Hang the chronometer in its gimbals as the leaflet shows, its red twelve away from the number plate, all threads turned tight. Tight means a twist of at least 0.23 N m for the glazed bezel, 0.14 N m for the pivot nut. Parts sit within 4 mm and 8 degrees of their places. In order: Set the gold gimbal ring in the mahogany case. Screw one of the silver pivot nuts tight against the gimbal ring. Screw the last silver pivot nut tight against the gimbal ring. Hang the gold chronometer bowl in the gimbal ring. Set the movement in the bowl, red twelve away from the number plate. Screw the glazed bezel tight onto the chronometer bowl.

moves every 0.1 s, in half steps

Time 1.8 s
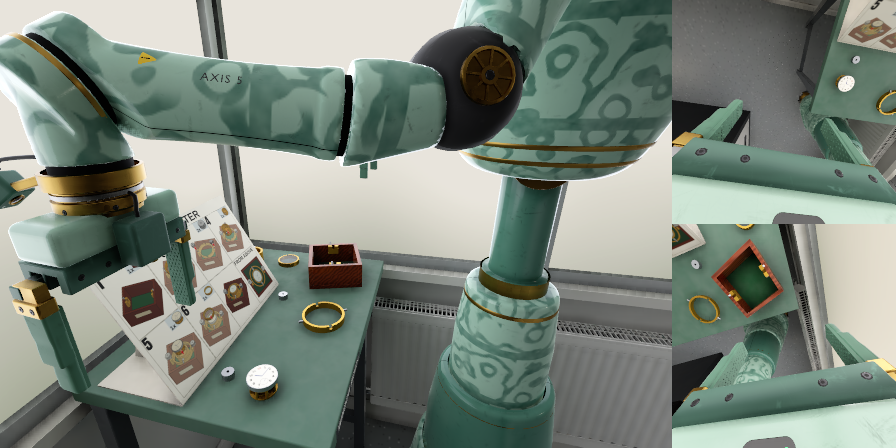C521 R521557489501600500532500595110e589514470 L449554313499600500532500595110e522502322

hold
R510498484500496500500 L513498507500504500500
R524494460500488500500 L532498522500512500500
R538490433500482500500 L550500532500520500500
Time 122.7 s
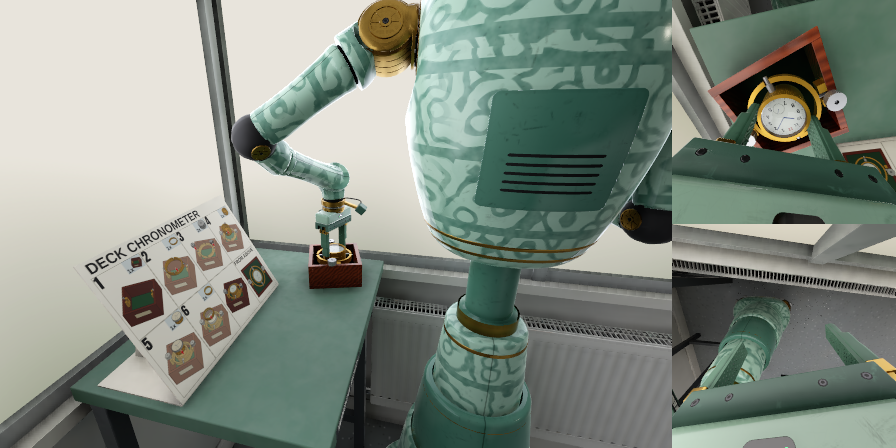C521 R634595461500600500600500509110e640557391 L495611476500600501430500428067e456522425

L500500502500618500500
L500500502500618500500
L500500502502612500500e491480522
L500500502502570500500
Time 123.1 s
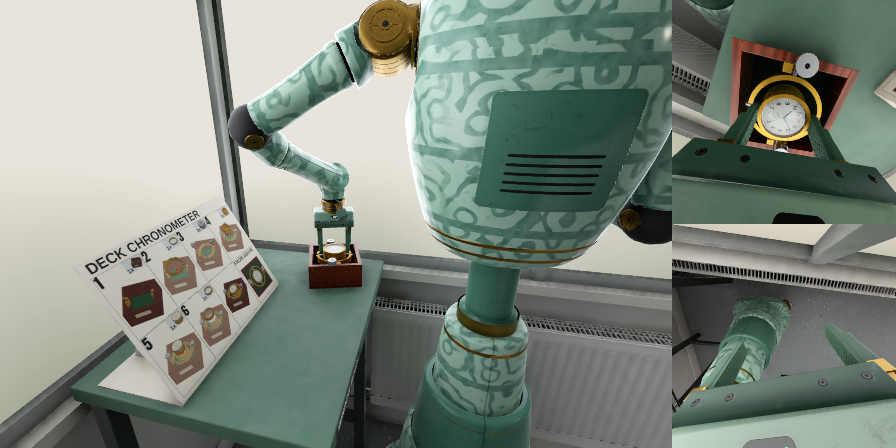C521 R634595461500600500600500509110e639558391 L495611476500600501400500502067e453518430

L500500502500526500500
hold
hold
L500500502502450500511
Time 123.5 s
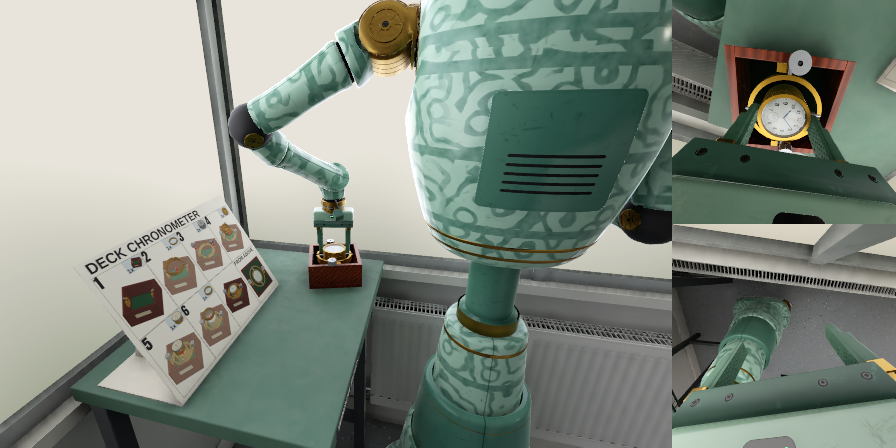C521 R634595461500600500600500509110e639558391 L495611476500600501400500503069e453517431

L500500502502400500500e508518475
L500500498500382500500
L500498498500380500500e514526468
L500498498500380500500
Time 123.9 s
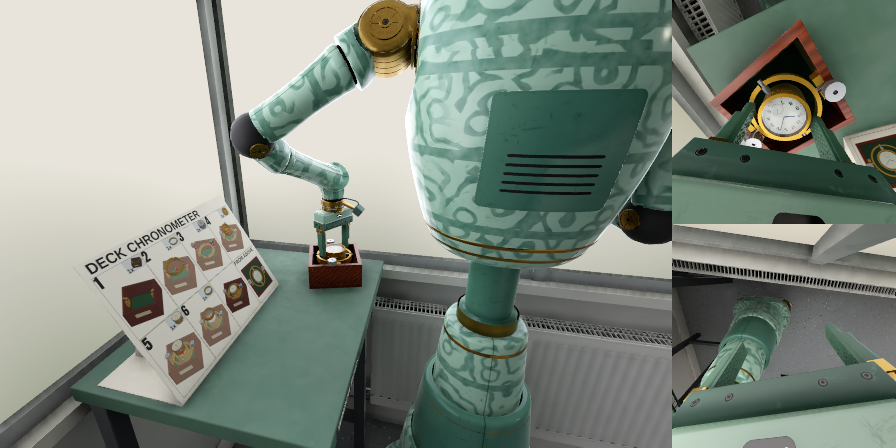C521 R634595461500600500600500509110e639558391 L495611476500600501434501425078e455521426

L500500498500380500500e520530466
L500500500500382500500
L500500500500380500500e529534466
L500500500500380502500
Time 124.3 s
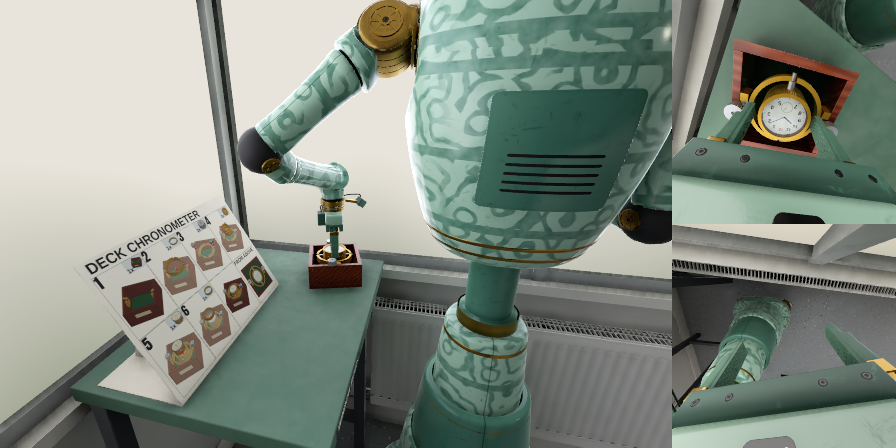C521 R634595461500600500600500509110e639558391 L495611476500600501517501402078e460528418

L500500500500382502500e537538466
L500500498500382500500
L500500498500382500500
L500500500500382500500e549540468
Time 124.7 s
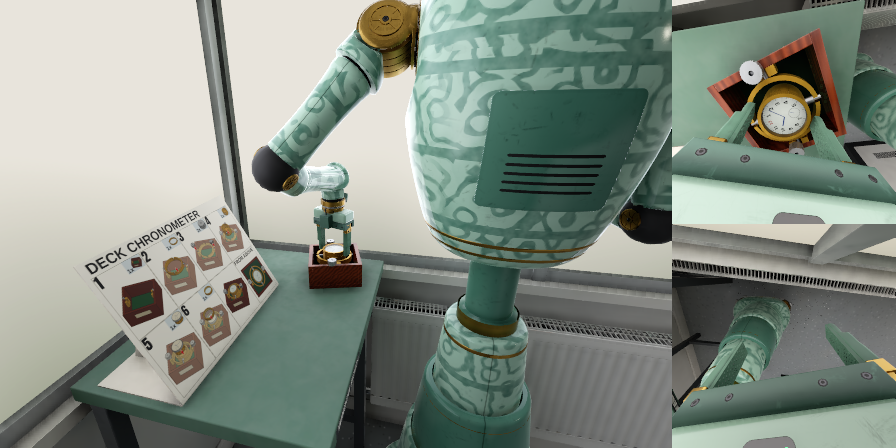C521 R634595461500600500600500509110e639558391 L494611476500600501587500451078e468535411

L500500500502382500500
L502500500500380502500
L502500500500380500500
L500500500500382500500e573538480
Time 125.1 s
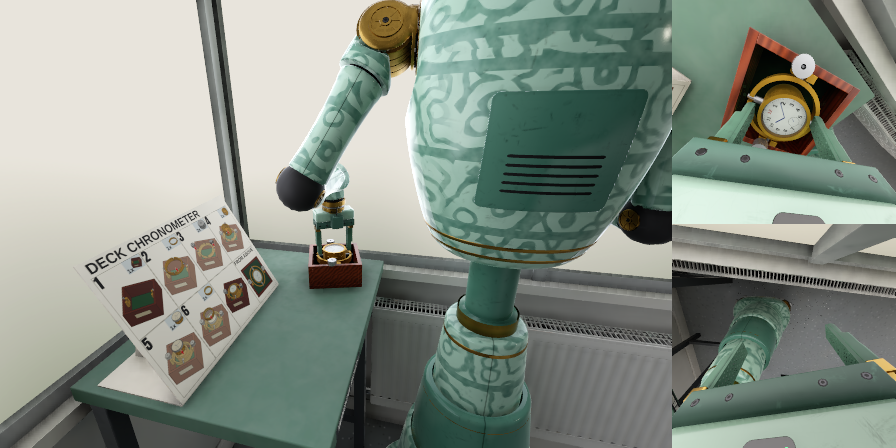C521 R634595461500600500600500509110e639558391 L494611476500600501592499538078e480544405

L500500500500382500500
L502500500500382500500
L500500500500382502500
L500500500500382502500
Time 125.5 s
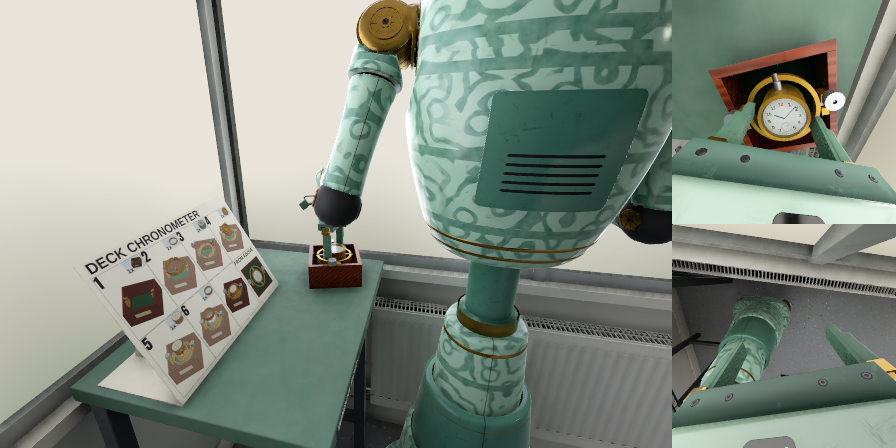C521 R634595461500600500600500509110e639558391 L494611476500600501529499596078e497551403

L502500500500390500500
L502500499500428500500
L500500500500482502460
L498498501501542502460
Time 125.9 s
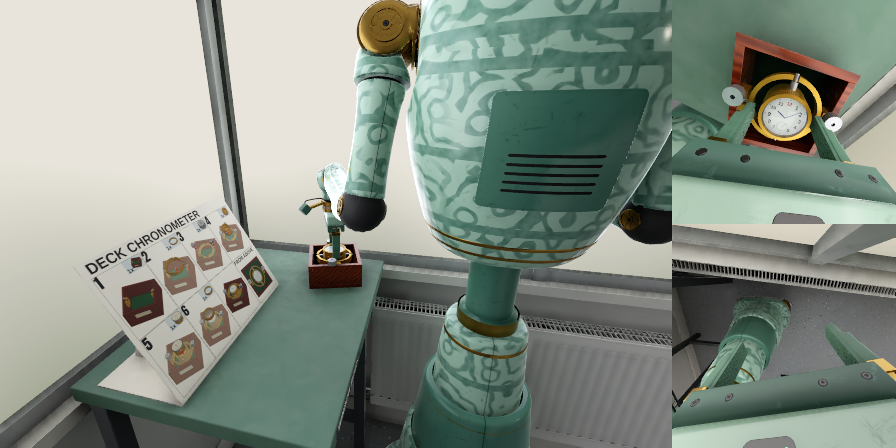C521 R634595461500600500600500509110e639558391 L495611476500600501492499600078e509555404

L498498501500590500460
L498500500500612500500
L500500500500614500500
L502500499500614500500
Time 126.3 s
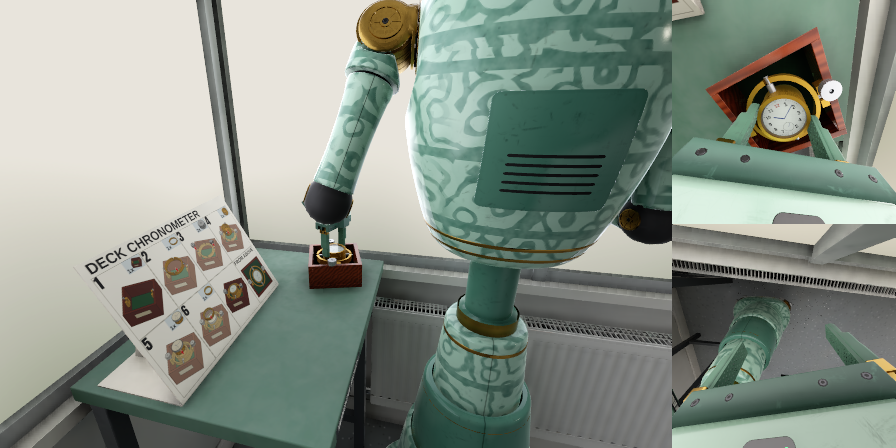C521 R634595461500600500600500509110e639558391 L494611476499600501567500574067e493550403

L500498500500614500490
L500498500498614500490
L500498500498612500490
L500498500500614500500
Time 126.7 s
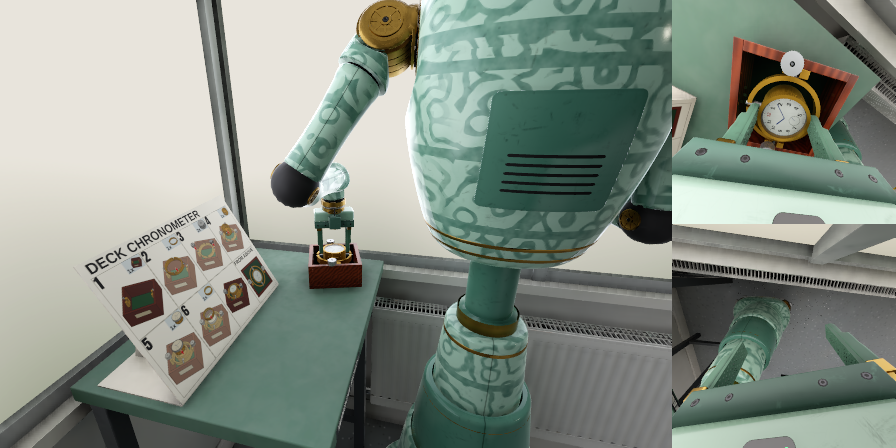C521 R634595461500600500600500509110e639558391 L495611476500600501600500498067e477542406

L500498500500614500500
L500498500500614502500e452466528
L500498500500614502500
L498498500500614500500
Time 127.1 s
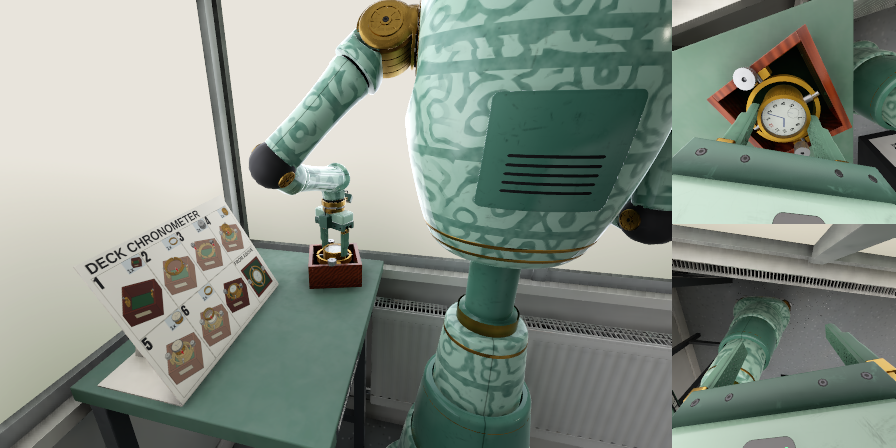C521 R634595461500600500600500509110e639558391 L495611476500600502564501423067e466534412

L498498500498614500500e464466532
L498498501500614502500
L500498502500614502500
L500498502500614502500e476470533
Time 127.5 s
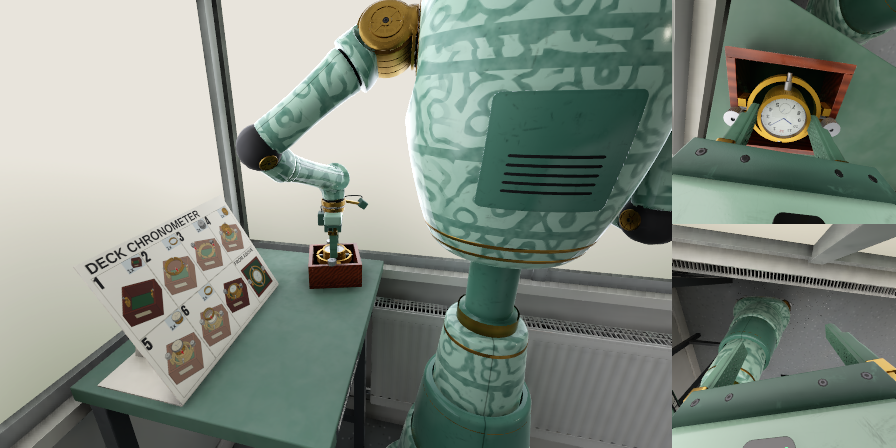C521 R634595461500600500600500509110e639558391 L495612476500600500484500401067e459527420

L498498501500604500500
L498498501502566500500
L500498502502526500500
hold
